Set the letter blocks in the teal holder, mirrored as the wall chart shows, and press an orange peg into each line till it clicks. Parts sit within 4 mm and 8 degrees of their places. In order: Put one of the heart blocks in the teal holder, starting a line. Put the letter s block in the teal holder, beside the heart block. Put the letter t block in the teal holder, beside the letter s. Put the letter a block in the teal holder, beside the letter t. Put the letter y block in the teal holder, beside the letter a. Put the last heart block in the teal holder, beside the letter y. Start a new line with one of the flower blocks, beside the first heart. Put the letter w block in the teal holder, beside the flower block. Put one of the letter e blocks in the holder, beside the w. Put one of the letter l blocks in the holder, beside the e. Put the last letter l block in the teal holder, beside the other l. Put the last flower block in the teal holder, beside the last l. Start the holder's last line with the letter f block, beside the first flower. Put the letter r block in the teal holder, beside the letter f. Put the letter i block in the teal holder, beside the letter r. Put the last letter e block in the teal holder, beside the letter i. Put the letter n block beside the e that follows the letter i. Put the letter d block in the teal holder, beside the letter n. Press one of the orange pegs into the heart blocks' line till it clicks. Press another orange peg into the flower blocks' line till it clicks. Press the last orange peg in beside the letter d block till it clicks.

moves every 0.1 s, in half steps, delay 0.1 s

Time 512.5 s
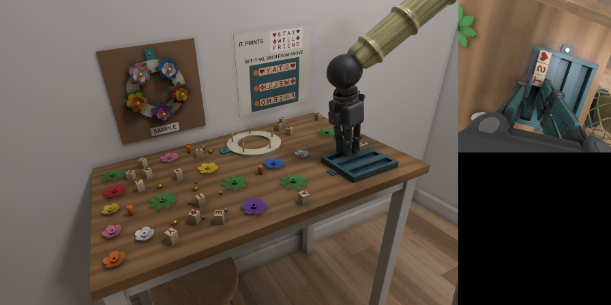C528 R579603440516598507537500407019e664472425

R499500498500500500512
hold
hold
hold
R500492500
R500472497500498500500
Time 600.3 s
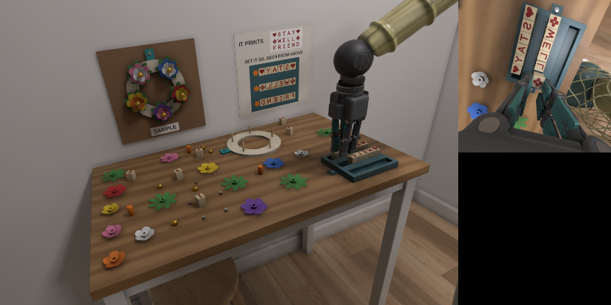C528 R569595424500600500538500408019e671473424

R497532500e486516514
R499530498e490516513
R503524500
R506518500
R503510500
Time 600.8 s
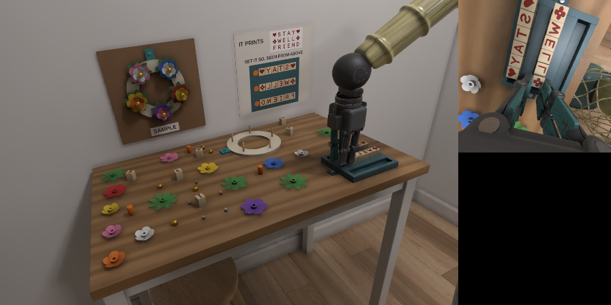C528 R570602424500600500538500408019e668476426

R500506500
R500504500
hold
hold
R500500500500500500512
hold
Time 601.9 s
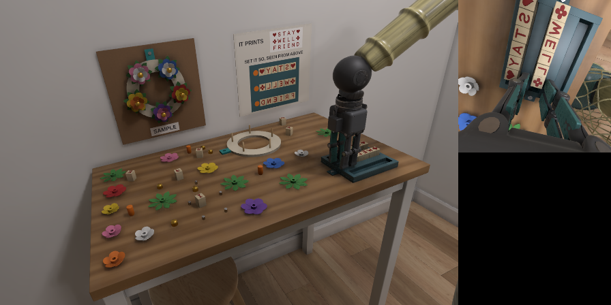C528 R570602424500600500537500407031e669475426

R460452505500522500500e475476492
R427462509500534500500e435470500
R402478511500546500500e399472507
R388490513500554500500e379474508
R384498514500562500500e372480503
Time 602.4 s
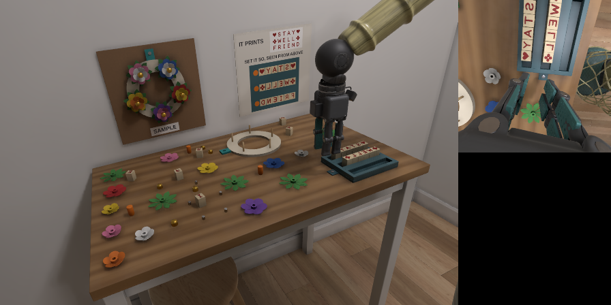C528 R553593427500600500509500400031e650468426

R384500517500570500500e374484496
R386500517501574502500e379486489
R389498517501578502500e382486484
R391500516501584502500e383488478
R392502515501588502500
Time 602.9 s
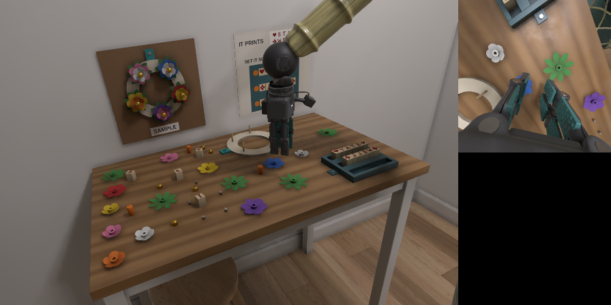C528 R522592431501600500444501417031e616464422

R395500515501590502500
R397500514501590502500e391496463
R400500511501588502500e397504464
R398502510501588502500e394506458
R396500506501588502500e395510452
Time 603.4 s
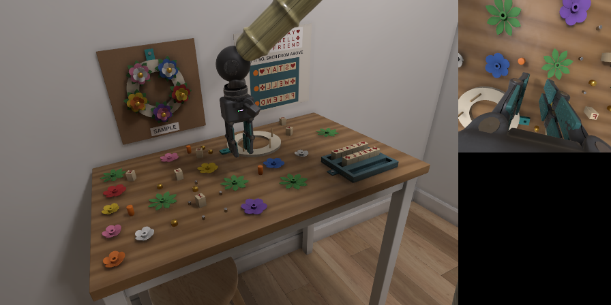C528 R491592434501600500400501494031e585464412

R399500504501584502500e399516451
R400500503501582502500e402522452
R408502502501576502500e412524454
R415504498501570502500e422526456
R432508497501562502500e434526462
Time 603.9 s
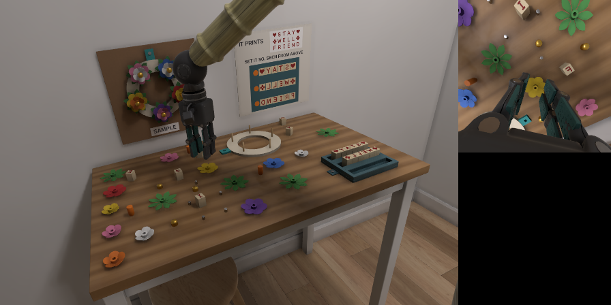C528 R467592435500600499418501558031e560470399

R446512498501556502500e445526468
R462514498503548500500e457520473
R479516497501538502500e470512480
R492516496500524500500e483508489
R499512498500512500500
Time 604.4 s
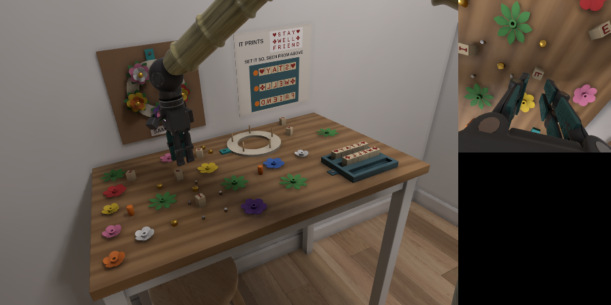C528 R456596433500600500453500588031e550475393

hold
R500502500
hold
hold
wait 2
R503500500
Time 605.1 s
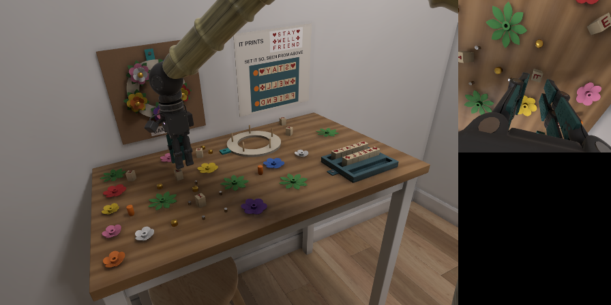C528 R456597433500600500454500589031e549476393

hold
hold
hold
R500510500
R500520500
R500528500
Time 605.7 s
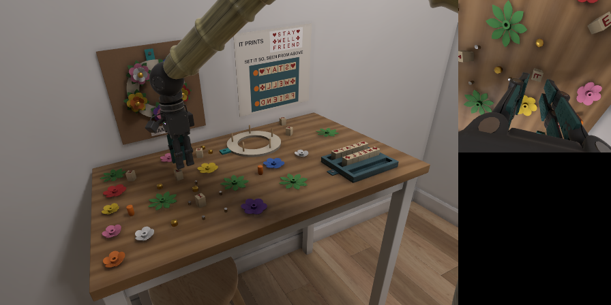C528 R456599434500600500454500589031e549477393

R500526500
R500520500
R500514500
hold
hold
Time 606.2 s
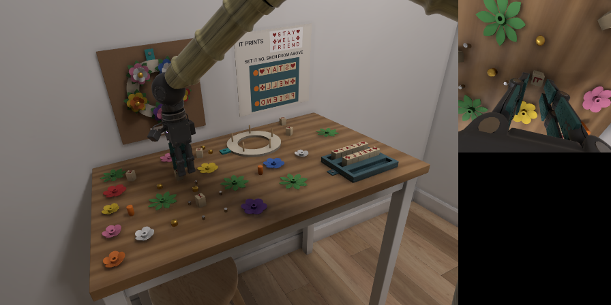C528 R456605434500600500454500589031e547480393

hold
R500500500500500500480
hold
hold
hold
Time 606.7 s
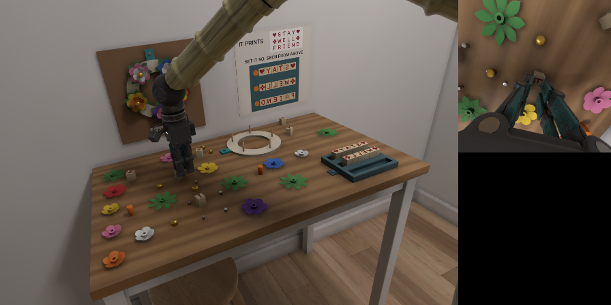C528 R456605434500600500454500589019e547480393

R499488498
R499468498
R513448500500494500500e526466499
R536436499500484500500e546448505
R565444500500474500500e564438511
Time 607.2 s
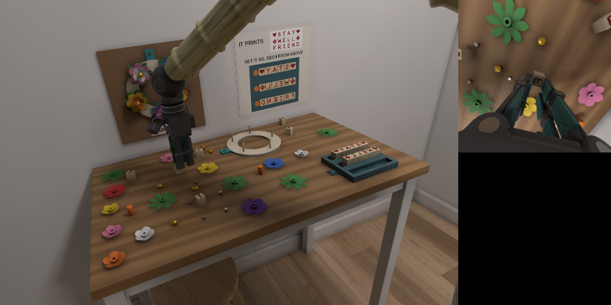C528 R461593434500600501447499585019e553472393

R597466500500466500500e582436523
R615486500499456498500e595442532
R622496499499446498500e599454537
R622500499499440498500e603464542
R619498499499434498500e607472543
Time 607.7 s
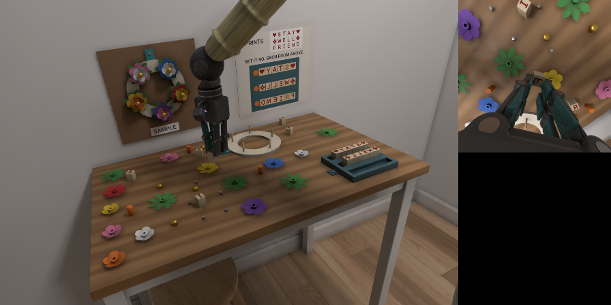C528 R489591434499600501418499557019e578458401

R617498499499430498500e610480544
R617500499499424498500e614488543
R615500497499422498500e618494542
R614500496500418497500e620500540
R616500492500416497500e625504537
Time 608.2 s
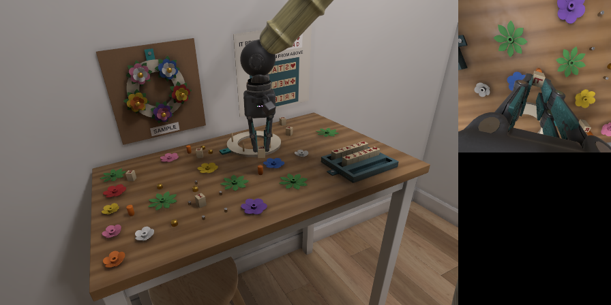C528 R520590433499600501401499489019e609454413

R614500490499416498500e628510531
R615500487499416498500e631516526
R616500486500416497500e634520520
R619500486500416497500e637524513
R621500485500418497500e643528505
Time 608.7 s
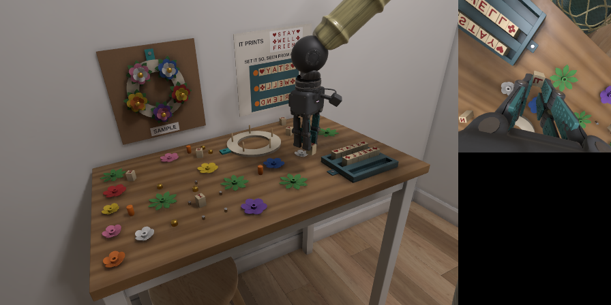C528 R551590430499600500437500422019e646458419

R622502484499422498500e645534496
R625500484499424498500e647538486
R618500485500430497500e642542480
R608502485500436497500e631546476
R593506487500442497500e613546473
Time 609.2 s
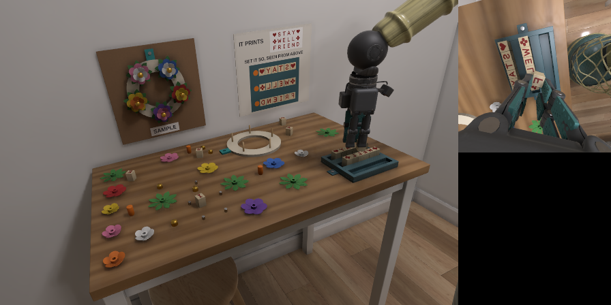C528 R583591426499600500500500400019e685469415

R578506490500448497500e593542474
R556510492500456497500e567536483
R536512493500466497500e539526491
R520512496500478497500e519514497
R507510499500490497500
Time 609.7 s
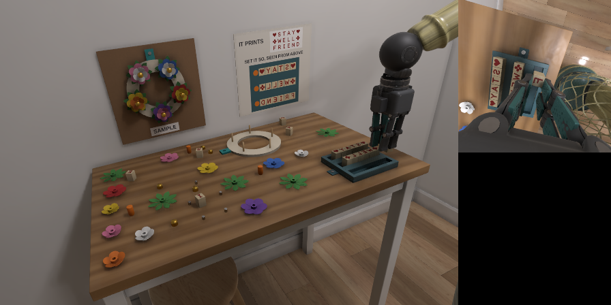C528 R597593424499600500536500407019e702478411

hold
R499502498500500500500
hold
hold
hold
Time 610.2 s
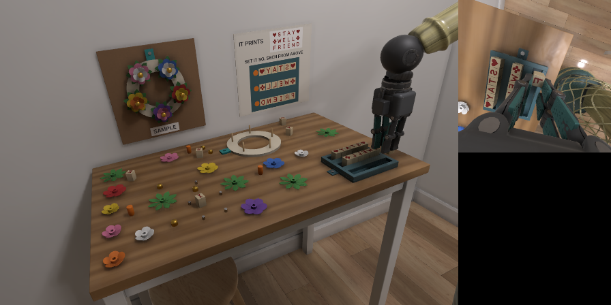C528 R597594423500600500538500407019e702478411

hold
hold
hold
R497500500
hold
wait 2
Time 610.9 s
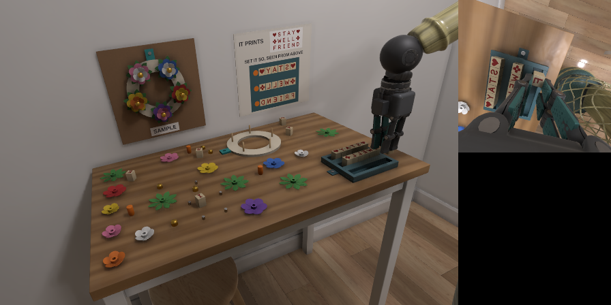C528 R597594424500600500537500407019e701478411

R499512498
R496524498
R496530498
R499530498503500500500
R503524500e498512510
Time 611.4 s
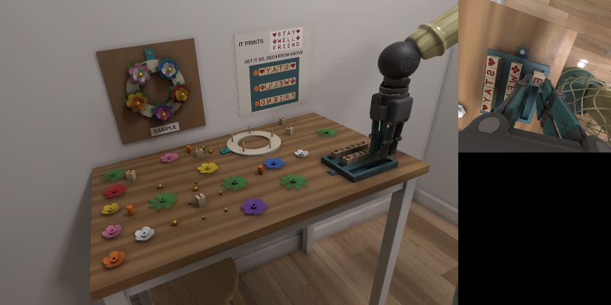C528 R596599423500600500538500407019e698479414

R504516502
R504510502
R500508500
R499504498
hold
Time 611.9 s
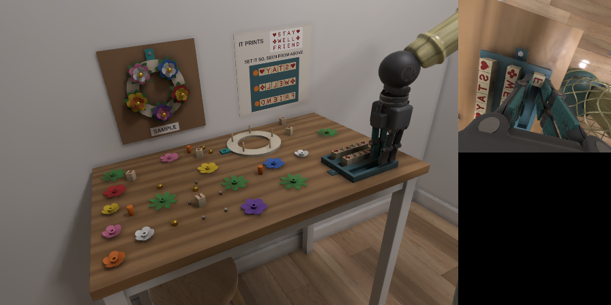C528 R597603424500600501538501407019e698480415

hold
R500500500500500500512
hold
hold
R499500498
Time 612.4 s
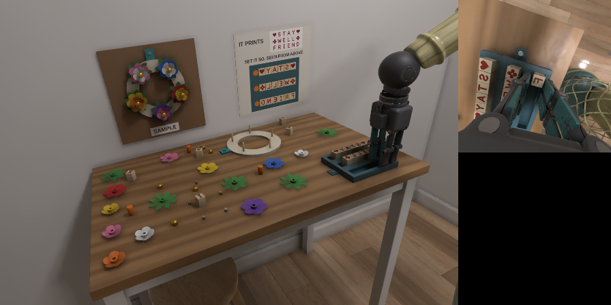C528 R597603424500600501538501407031e698480415

R499496498
R499478498497502500500
R496458501497506500500
R478440508500516500500e496474485
R454434517500530500500e468462496
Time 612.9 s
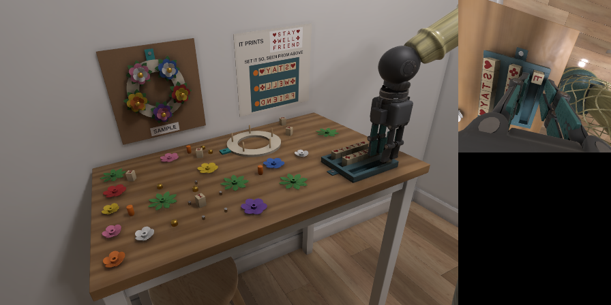C528 R596597424500600500534500406031e699477413

R421448530500542500500e421448514
R394470539500552500500e378444529
R381488542500560500500e361452533
R378496545500568500500e355462530
R382500546500576500500e360470523
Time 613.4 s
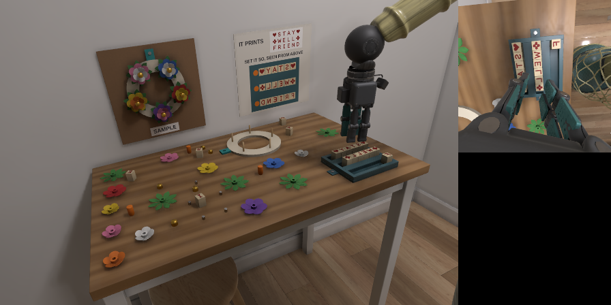C528 R568587434501600500482500402031e667464419

R385502547500580503500e365476514
R385500547501586502500e367478507
R390500546501590502500e369482500
R391500544501592502500e371486493
R394502542501594502500e373490486
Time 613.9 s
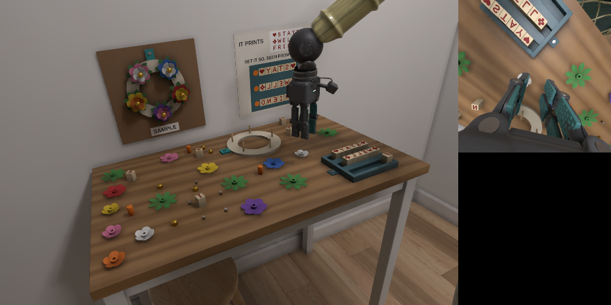C528 R541587445501600499421500438031e631459420

R394502539501596502500e374494480
R396502538503598500500e376498476
R393500535503598500500e376504473
R394500532503596500500e379510471
R395502531501594502500
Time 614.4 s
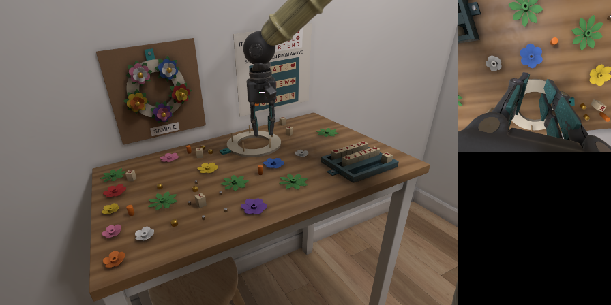C528 R512587455501600499403501523031e597460414

R393502527501590502500
R393502527503586500500e387534464
R390502524503582500500e392544468
R400510521503576500500e403550472
R413518518503568500500
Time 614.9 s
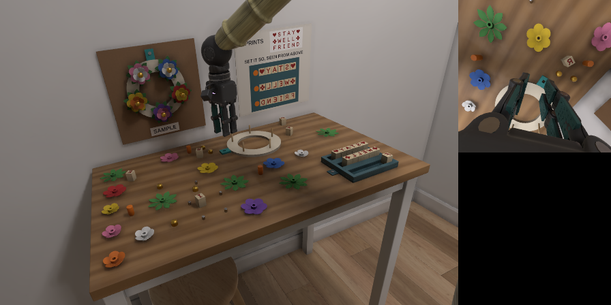C528 R483588461501600499449501586031e568470405

R435528513501560502500
R457536508501554502500
R478536502503546500500
R492528499503534500500
R499516498501518502500
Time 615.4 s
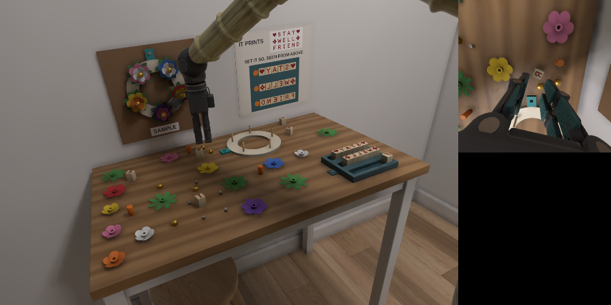C528 R470596463501600500497500600031e554480400

R503508500
hold
R500502500
hold
hold
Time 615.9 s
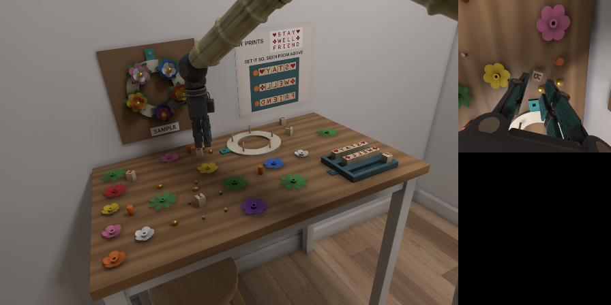C528 R470597463500600500502500600031e554480400

hold
hold
R500498500500502500500
R501498502
hold
hold
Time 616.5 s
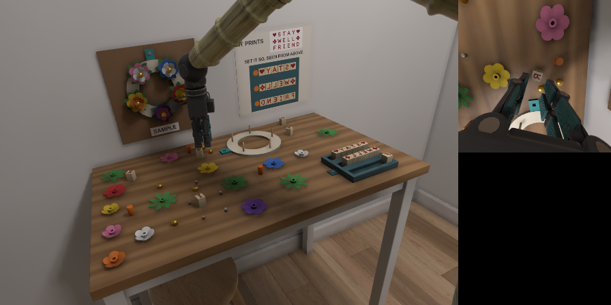C528 R470597463500600500503500600031e554480400

hold
R499508498
R499516498500498500500
R500524500
R500526500e498516510
R499524498e499514508
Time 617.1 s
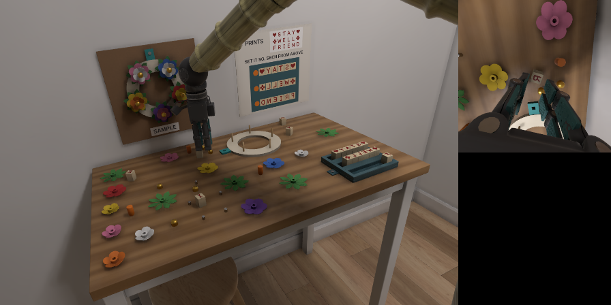C528 R470603463500600500502500600031e553483402

R500514500
R500506500
hold
hold
hold
R500498500500500500480
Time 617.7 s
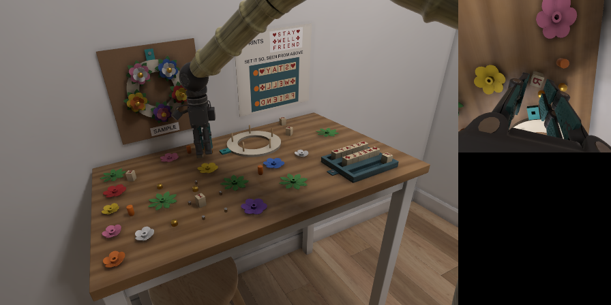C528 R470604463500600500502500600031e553484402

hold
hold
hold
R500490497
R500472497
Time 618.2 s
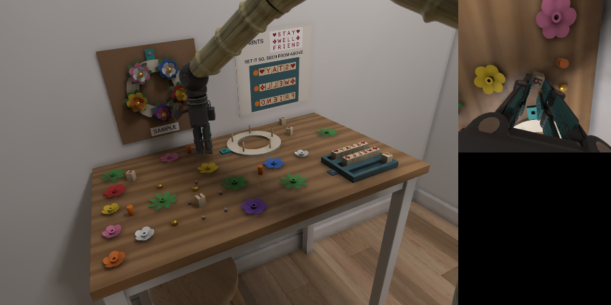C528 R470603463500600500502500600019e553484402

R504452499500496500500
R512434498500488500500
R536434493500478500500
R568444485500466500500e567428502
R593466477500456500500e584428510
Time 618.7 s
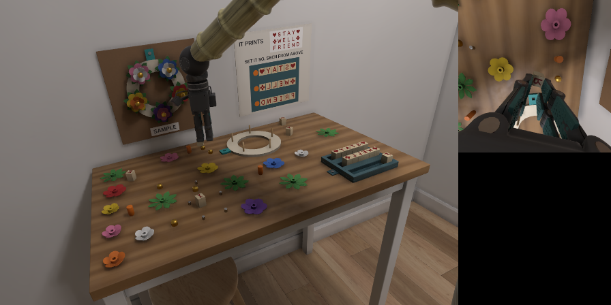C528 R478589462500600501486499599019e562470400

R603484476499446498500e591438518
R604496475499438498500e595448523
R603500474499432498500e598458527
R603498474499428498500e603466529
R602498475499422498500e607474531
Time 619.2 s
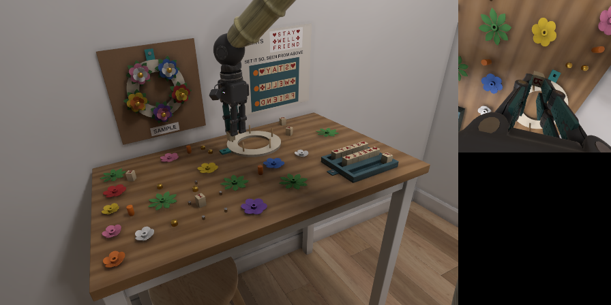C528 R503587456500600501439499579019e588456406

R599500475499416498500e609482531
R597500473499412498500e614490530
R598500470499410498500e615496529
R596500469499410498500e616502526
R594500466499408498500e619506523
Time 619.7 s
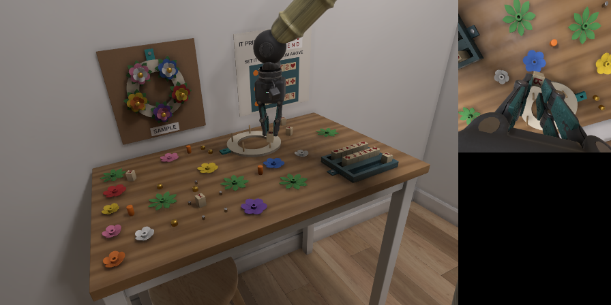C528 R529587449499600501401499511019e619453413

R594500463499406498500e622512521
R596498462499408498500e622516515
R597500460499410498500e623520509
R597500457500412497500e624524505
R599500456500414497500
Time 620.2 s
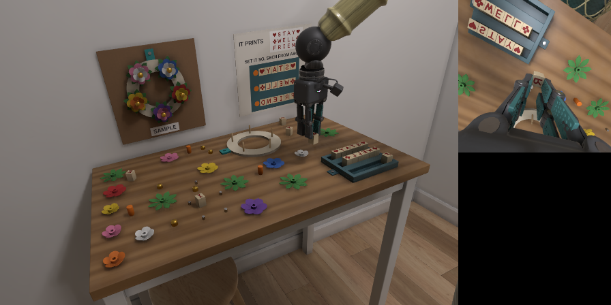C528 R555587438499600500427500432019e653457417

R601500455499416498500
R602500456499422498500e627536487
R594504460500428497500e619540484
R584508463500432497500e605542482
R570516468499440498500
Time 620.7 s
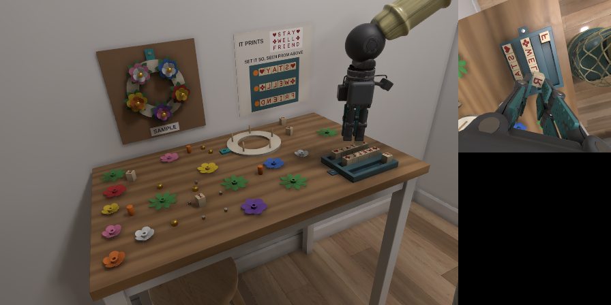C528 R583587426499600501499501400019e686467413

R555522475499448498500
R536524483500454497500
R519522489500462497500e517522504
R508518494500474497500e506518508
R502512496e498508507
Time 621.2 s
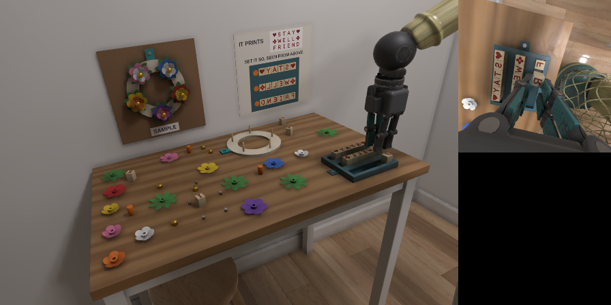C528 R592593422500600500536500407019e696475413

Re500502503
hold
R500500500
hold
hold
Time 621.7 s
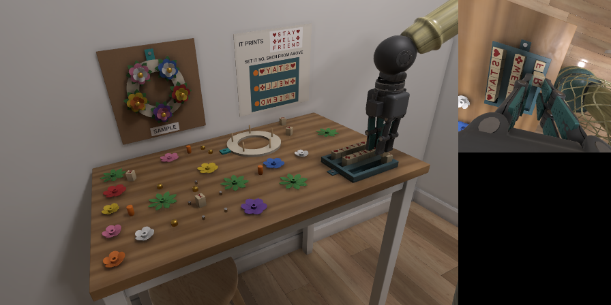C528 R593594422500600500538500407019e696475413

R499500498
hold
R497500497
hold
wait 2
R497512500
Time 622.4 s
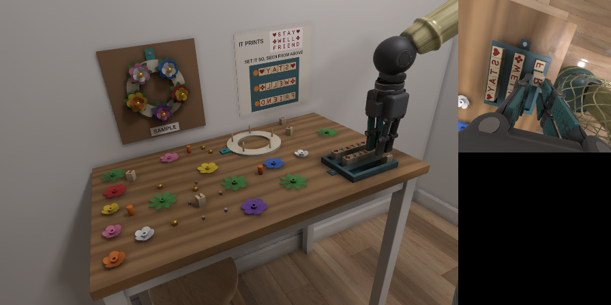C528 R592594421500600500538500407019e695475413

R496522498
R496528498501498502500
R499528498
R503524500
R504518502
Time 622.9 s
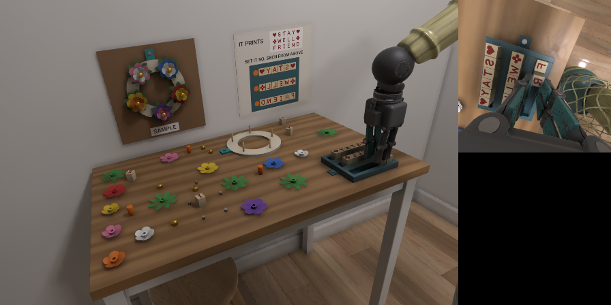C528 R592601421500600501539501408019e692476416

R504510502
R503506500
hold
hold
R500500500
hold
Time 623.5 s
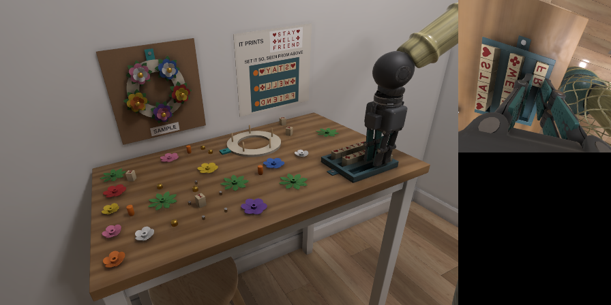C528 R593602422500600501538501408019e692477417

hold
hold
R499500498500500500512
hold
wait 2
R500492500
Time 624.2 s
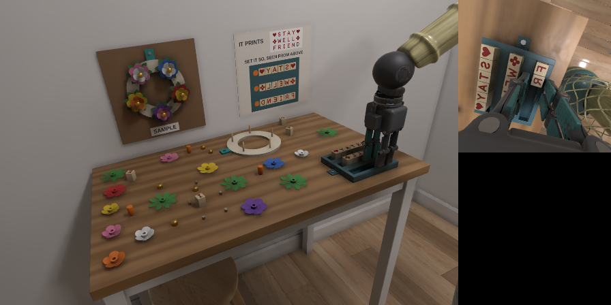C528 R593602422500600501538501408031e692477417

R500476500
R489462496499502498500
R461456491499500498500e472474500
R430460485e435466513
R404476479500498500500e397460524
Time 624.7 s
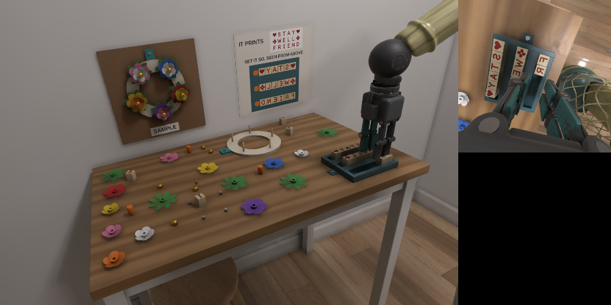C528 R585593420500600500538500408031e686471416

R389490476500496500500e374464530
R380498475498496501500e367474531
R380500475498496501500e367482525
R380500475498494501500e372488519
R382500474500494503500e378496513
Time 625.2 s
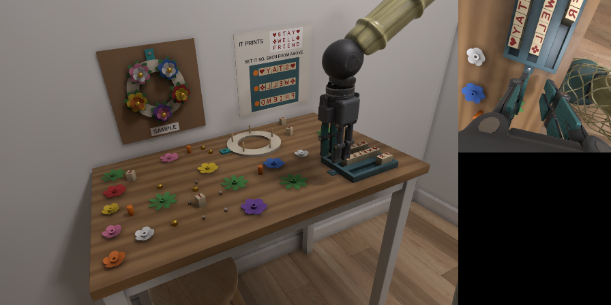C528 R554592413501600500542500409031e650464422

R380500475500494503500e381500511
R380502475e385504505
R380502475500496503500e386510501
R381500477500494503500e391512498
R383500476500494503500e394516495
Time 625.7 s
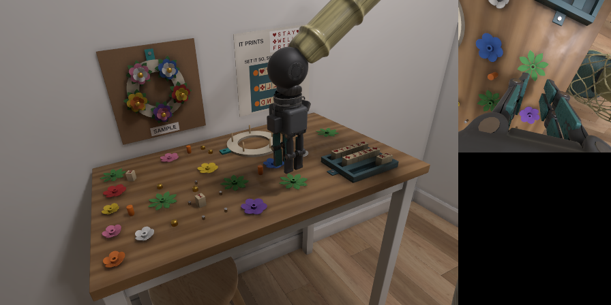C528 R519592406501600500547500412031e618465423

R380500475501494502500e396520491
R380502475501494502500e398524487
R381500477500494503500e401526484
R384500477e405526483
R390502478501496502500e408530481
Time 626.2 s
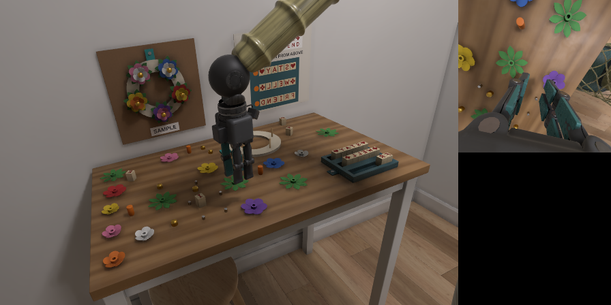C528 R490592399500600500551500414031e590471419

R400504480501494502500
R415506483
R432510487500496503500
R448516491
R469518494
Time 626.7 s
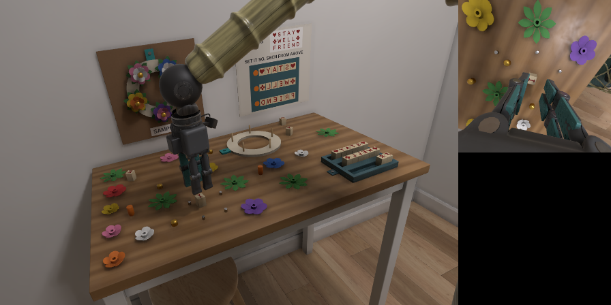C528 R469594395500600500554500416031e572478414

R486516499500498500500
R496510501
R500506500e500508506
R500504500
hold
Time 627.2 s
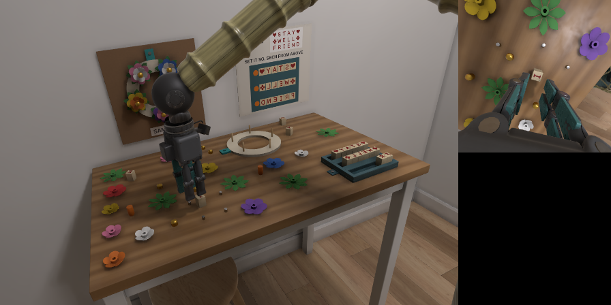C528 R467597395500600500555500416031e570481414

hold
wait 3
R503498500
hold
hold
hold
